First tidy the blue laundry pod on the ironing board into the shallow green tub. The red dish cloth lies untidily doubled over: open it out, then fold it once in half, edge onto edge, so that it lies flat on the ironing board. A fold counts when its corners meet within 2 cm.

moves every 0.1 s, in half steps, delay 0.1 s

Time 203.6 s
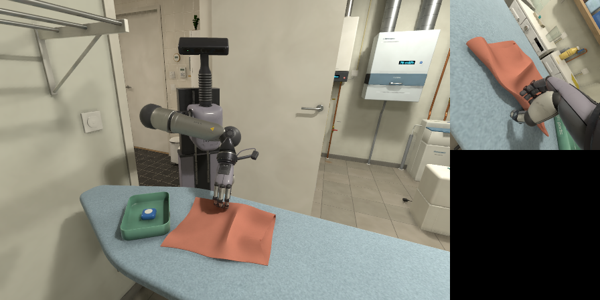C519 R500588387499600499477499403032t512517604i518561605m503562605r489562602e435533437

R507508523
R507506523
R506506521
R506506519
R505506517
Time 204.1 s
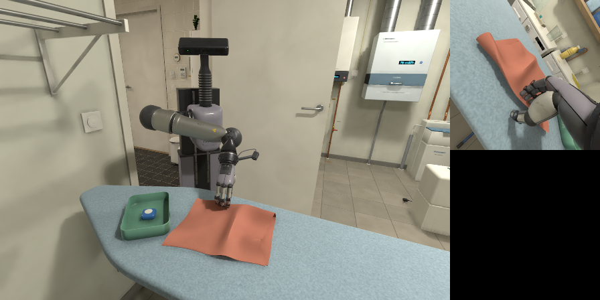C519 R501590391499600499477499403032t512517604i518561605m503562605r489562602e435534437

R504506515
R504506513
hold
hold
hold
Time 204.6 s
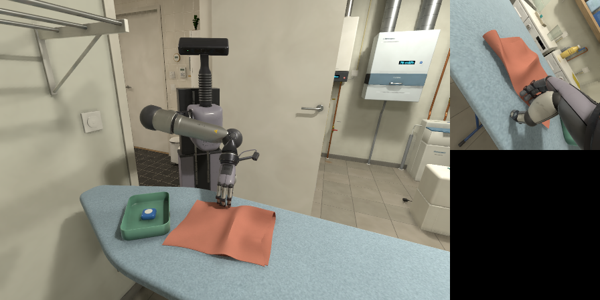C519 R502592394499600499477499403032t512517604i518561605m503562605r489562602e435534437

hold
hold
R502486501
R504474501
R506466498
R509466495
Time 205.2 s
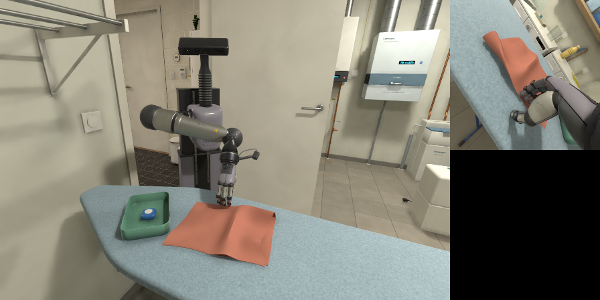C519 R502590394499600499477499403032t512517604i518561605m503562605r489562602e436533437

R516468489
R527468480
R541472469500502500500
R553476460e562508499
R560480456
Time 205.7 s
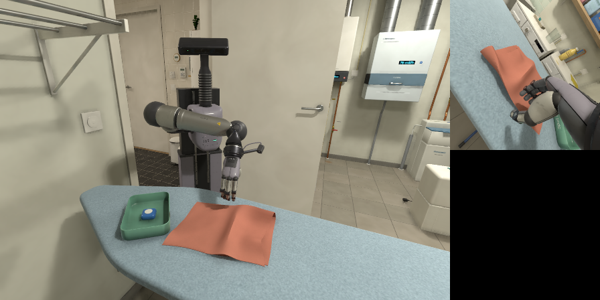C519 R506584390499600500476499403032t512517604i518561605m503562605r489562602e440531438

R560486456498502501500
R559492458
R555498461
R552502464499500498500
R549506467
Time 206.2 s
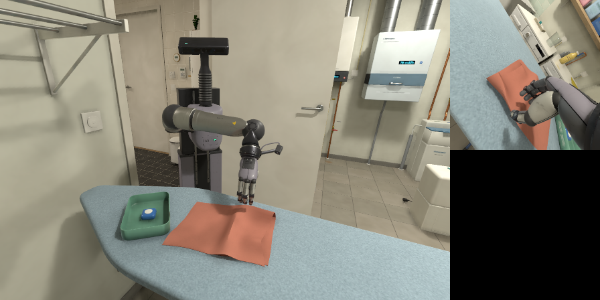C519 R518581381499600500475499403032t512517604i518561605m503562605r489562602e456534439

R540508472
R532510480
R522512490
R513514496
R509518502
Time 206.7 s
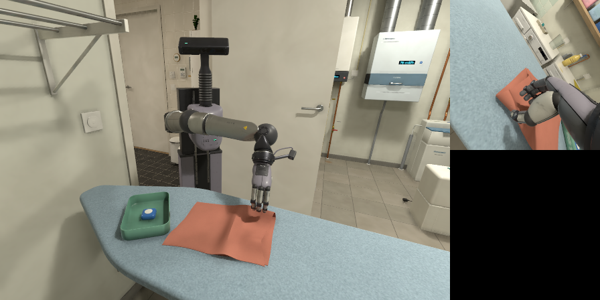C519 R526584375500600500475500403032t512517604i518561605m503562605r489562602e469539442

R506520505
R507518509
R508512512
R509510516
R510508520
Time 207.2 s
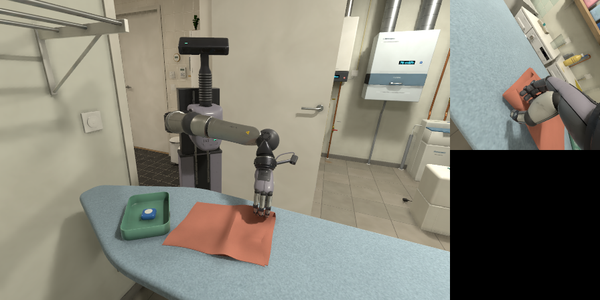C519 R528588376500600500475499403032t512517604i518561605m503562605r489562602e470541443

R508508521
R509506523e495504497
R509506523
R509506523
R508506521
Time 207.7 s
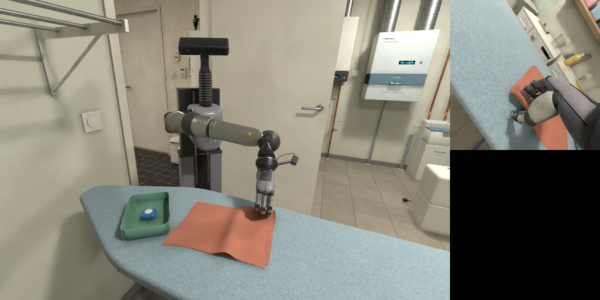C519 R530589380500600499475499403032t512517604i518561605m503562605r489562602e470541442

R508506521
R507506519
R506506519
R504506515
R504506513
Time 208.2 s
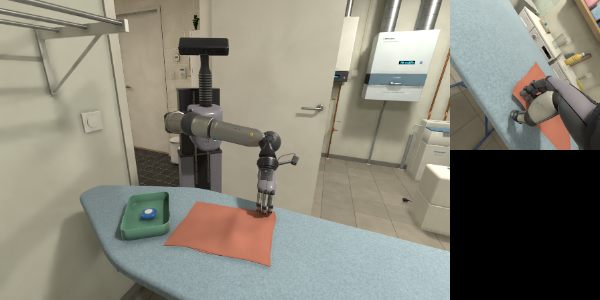C519 R531591384500600499475499403032t512517604i518561605m503562605r489562602e469541442

hold
hold
hold
hold
R499482502
R498466501
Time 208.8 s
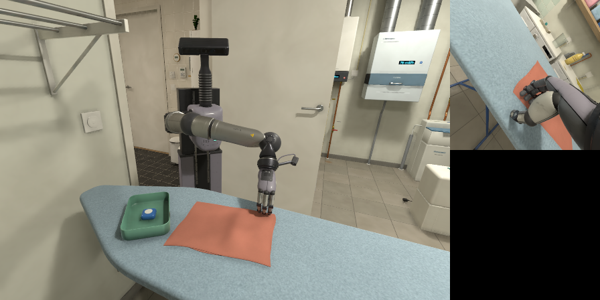C519 R532592385500600500475499403032t512517604i518561605m503562605r489562602e469541442

R496454501
R494454500
R488458495498500501500
R479462492498498501500
R466464483496496501500e465486487
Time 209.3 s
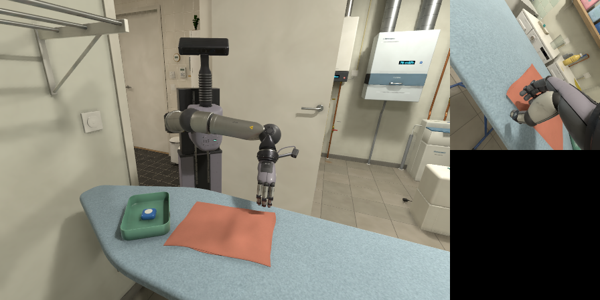C519 R531585385500600499475499403032t512517604i518561605m503562605r489562602e468537442

R453464474494496502500
R442466465492494502500
R435466461492492502500
R427470456492492502500
R422474454492490500500
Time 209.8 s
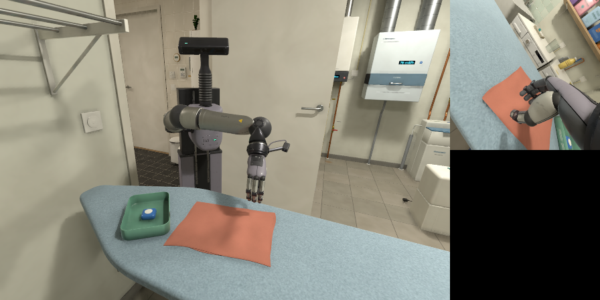C519 R521578378499600495479495402032t512517604i518561605m503562605r489562602e459533440

R420482454490490501500e426494488
R423486456490492501500e428500489
R428492460492492502500
R433496461492492502500
R436500464492492502500
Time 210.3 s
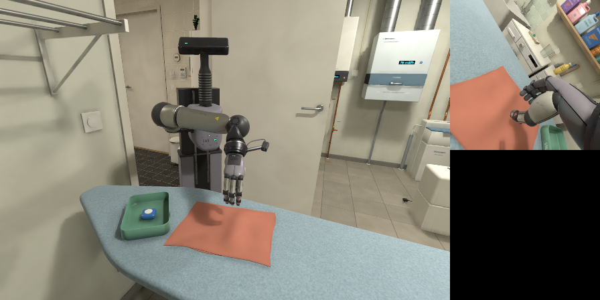C519 R505574368498599489485489402032t512517604i518561605m503562605r489562602e444532438

R438500464492492500500
R436502464494492500500
R436504464492492500500e448512500
R435506462492492500500e451516502
R435510462492492500500e452518501
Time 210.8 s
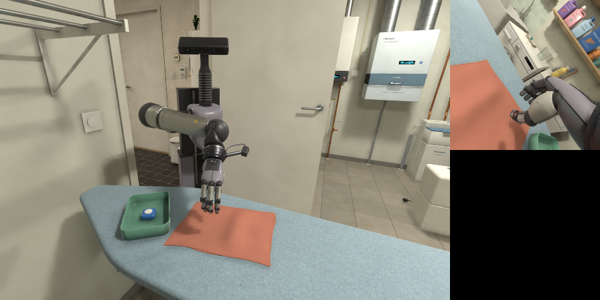C519 R492574360499599484491484402032t512517604i518561605m503562605r489562602e433532437

R433514461492492502500e455518503
R434514465494492502500
R453510474496494501500
hold
R493500498
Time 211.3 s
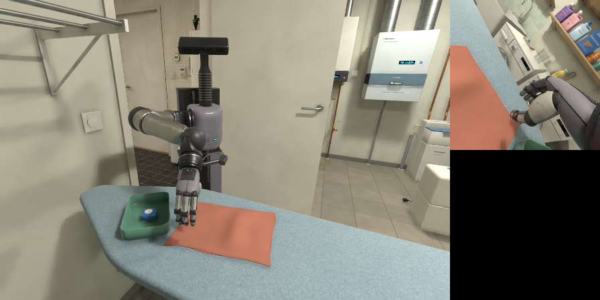C519 R478577352499598479497479402032t512517604i518561605m503562605r489562602e424536438

hold
hold
hold
R483504492498502499500
R466512483496506499500
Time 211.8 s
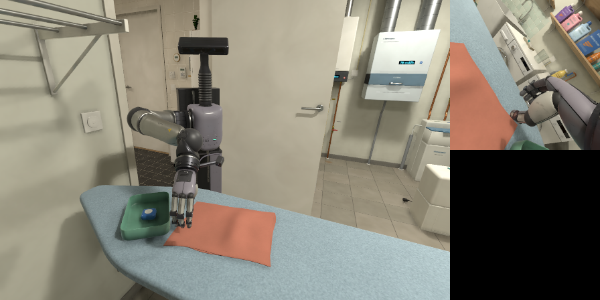C519 R477577351499598479497479402032t512517604i518561605m503562605r489562602e424536438

R454518476496508499500
R455522475496508501500
R461520480496506501500
R468520482496506501500
R471520487496504501500
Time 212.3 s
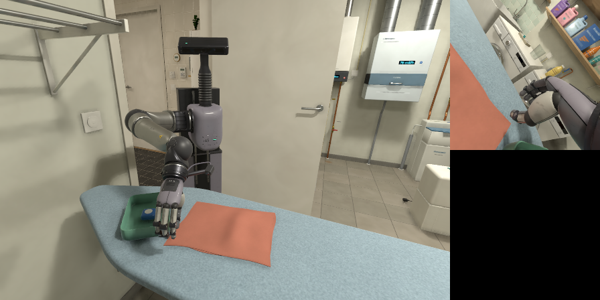C519 R469581346498597476493476403032t512517604i518561605m503562605r489562602e422538438

R476522490496504501500
R479522493
R482522495496504499500
R485522498
R489520499
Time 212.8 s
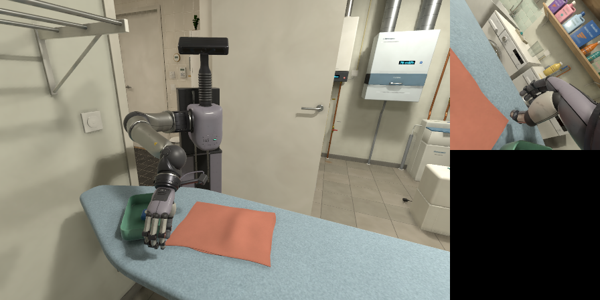C519 R463586344497597474490474404032t512517604i518561605m503562605r489562602e420540438

R494512502
Re498510499
R501500502
hold
hold
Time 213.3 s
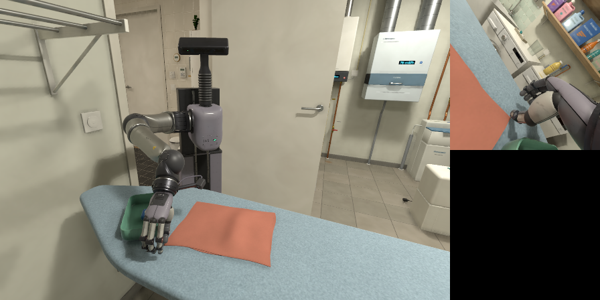C519 R462589344497596473489473404032t512517604i518561605m503562605r489562602e419542438

hold
R501502504
R501506504
R501510504
R502510501
hold
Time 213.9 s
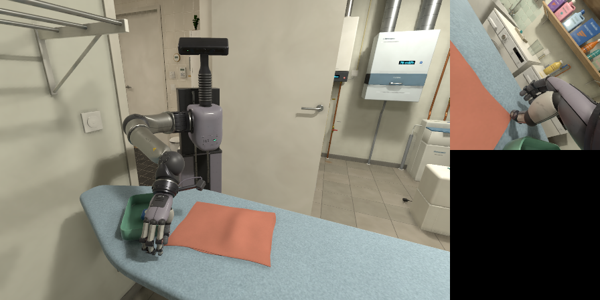C519 R462590344497596473490473404032t512517604i518561605m503562605r489562602e419542438

hold
hold
R506500515
R509500524
R509500524t501500501
hold
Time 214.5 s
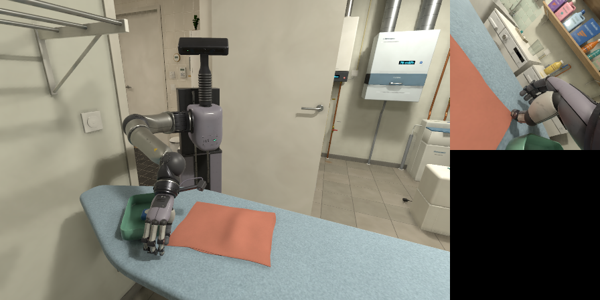C519 R463591345498596473490473404030t512519604i518561605m503562605r489562602e418542438

Rt501498501
Rt501497501
R501498502500502500500t501496500
Rt501495500
hold
Rt500495501
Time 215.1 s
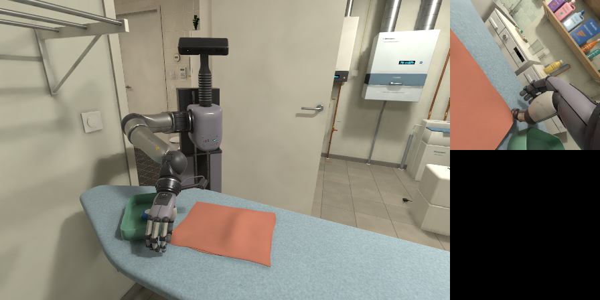C519 R463591347497596473489473404029t513520604i518561605m503562605r489562602e418542439

hold
R503496503t500495501
R503494503
R504486505
R506478505
R506470505500498500500t500499500
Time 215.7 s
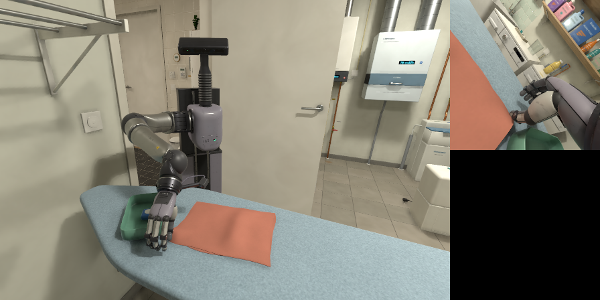C519 R464590347497596474489473404034t513515605i518561605m503562605r489562602e418542439

R509466504t500503499
R511466503502498501500
R516468504502498501500
R520468505502496501500
R524470505502494499500
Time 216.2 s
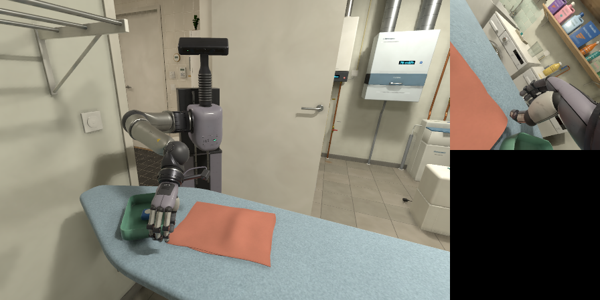C519 R466584348497597475490475404032t513517604i518561605m503562605r489562602e419539439

R531472506504494499500
R537474506504494499500
R541472507504492499500
R544472508504492499500e522496496
R536478508504492501500
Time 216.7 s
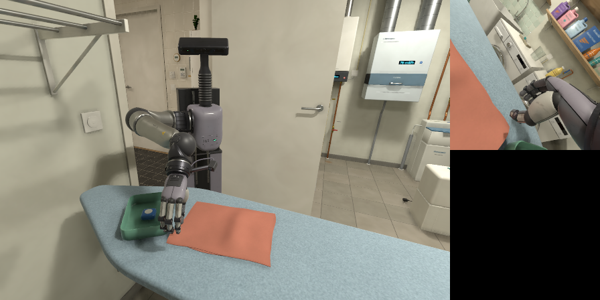C519 R473578348499597477495477403032t513517604i518561605m503562605r489562602e422536438

R523486506
hold
hold
hold
R488496510t500495500i500505500m500505500r500505500
R476496517500502500500t500486500i500514500m500513500r500512500
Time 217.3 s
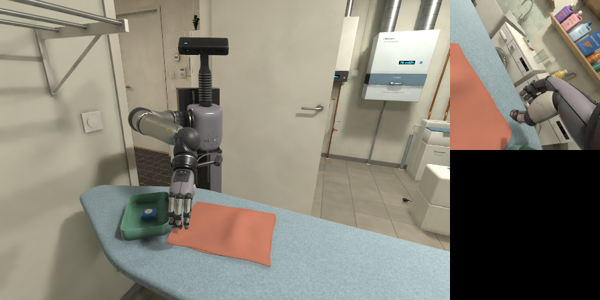C519 R476576349499598479497479402032t513517604i518561605m503562605r489562602e425536438

R463496525500504500500t500479500i500521500m500520500r500517501
R460496528t500480500i499519500m500521500r500522500
R460496528502504499500t500485499m500516500r500517499
R460496526502504499500i500506500m500508500
R460496528502504499500i500504499
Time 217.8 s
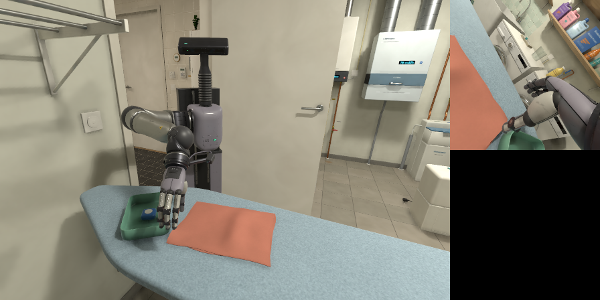C519 R470576353499598479496479402081t513493604i517585605m503587605r489587603e417535440

R458496529502504499500
R460496528502504499500t500499500
R460496526502504501500
R460498526
R460498526502504501500e460510520
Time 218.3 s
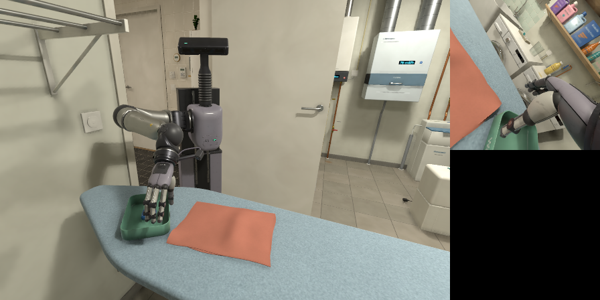C519 R461576358499598480493480402081t513490603i518589604m503589605r489590602e408535444

R460500526502504499500
R460500526502504499500
R460500526502504499500
R462498526
R474498518
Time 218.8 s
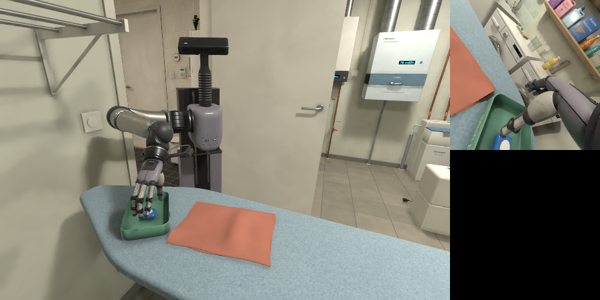C519 R452576363498598481490481402081t513490603i518589604m503589605r489590602e400537448

R486498510
hold
hold
hold
R503484503498500501500
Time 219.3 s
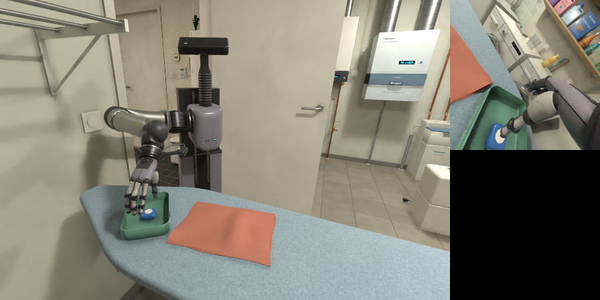C519 R448576366498598482489482402081t513490603i518589604m503589605r489590602e397537451

R507470502496498501500
R511460503494496502500
R514456504492494500500
R514456506492494500500
R515456508492494500500
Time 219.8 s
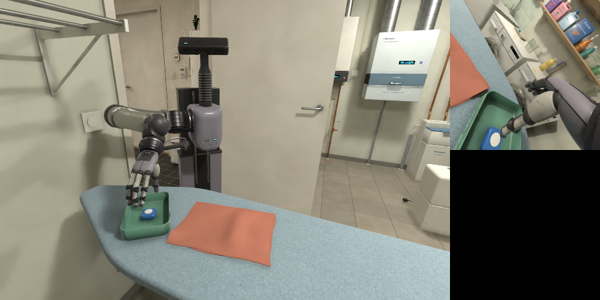C519 R450570366498598478492478403081t513490603i518589604m503589605r489590602e397536451

R515456508492494500500
R519456507492494500500
R521456507492492500500
R523456506492492500500
R525456507492492500500
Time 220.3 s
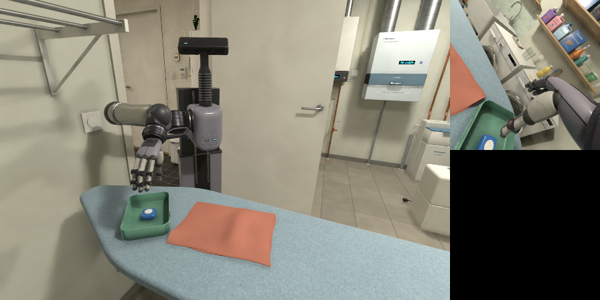C519 R453561367499596473496473404081t513490603i518589604m503589605r489590602e397533452

R529456508492492500500
R532456511492492500500e509492495
R537456512492490500500
R539456514492490500500
R541458513492490500500
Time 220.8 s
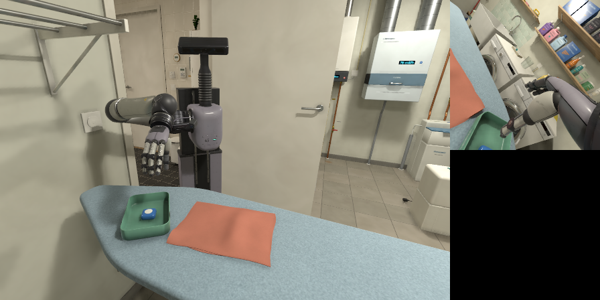C519 R460552368501594467502467406081t513490603i518589604m503589605r489590602e399531451

R542456515492490500500
R542460515492490500500
R531470512494492500500
hold
hold
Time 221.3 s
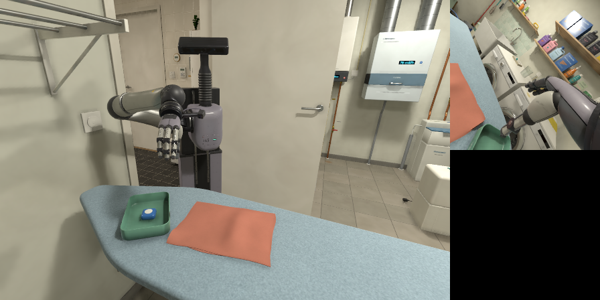C519 R467544370503593462509462408081t513490603i518589604m503589605r489590602e401528451

hold
hold
hold
hold
hold
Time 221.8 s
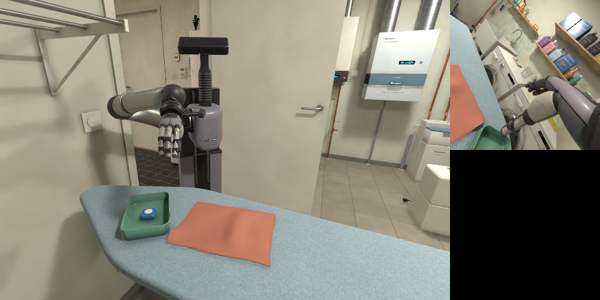C519 R468544371504592462509462408081t513490603i518589604m503589605r489590602e401527451

hold
hold
hold
hold
hold
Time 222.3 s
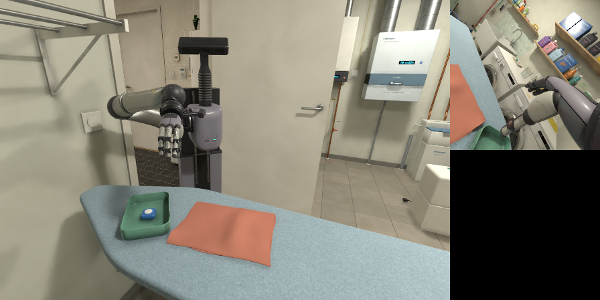C519 R468544371504592462509462408081t513490603i518589604m503589605r489590602e401527451

done
